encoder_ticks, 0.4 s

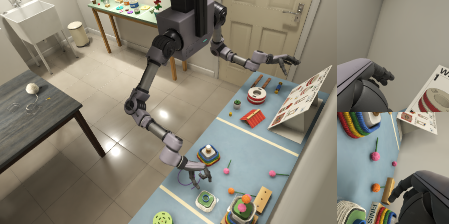R joints -3 53 91 89 -37 -106, 530 -517 119, 71 -25 -66, 34 94 1, 34, tips 15 12 124, 23 79 126, 5 43 75, -11 40 66, -27 38 60. L joints -15 19 109 -46 -45 129, 486 428 192, 86 -3 -51, -16 -96 -22, 96, tips 15 12 123, 26 -105 124, 5 -106 125, -16 -106 122, -40 -102 103. Torso joints 514. Base. Camera 838 -886 1151, -54 42 -73, 71 70 -13
2014,2649,3080,3061,1625,847,34,15,12,124,23,79,126,5,43,75,-11,40,66,-27,38,60,1877,2259,3286,1523,1538,3514,96,15,12,123,26,-105,124,5,-106,125,-16,-106,122,-40,-102,103,514,0,0,2048

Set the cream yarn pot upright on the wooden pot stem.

2044,2648,3025,3094,1614,792,35,15,11,124,23,80,126,5,44,75,-11,40,66,-27,37,60,1877,2259,3286,1523,1538,3514,96,15,12,123,26,-105,124,5,-106,125,-16,-106,122,-40,-102,103,514,0,0,2048
